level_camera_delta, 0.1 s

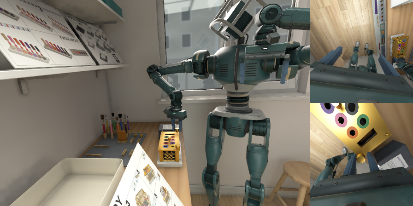R 111 402 917, 0 100 0, -81 0 58, 33. L 377 84 579, 0 100 0, -84 0 54, 110. Base. Camera 517, -2 24 97, 100 6 0

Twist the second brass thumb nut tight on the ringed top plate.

R500500500500473500467 L500500500 B500500500
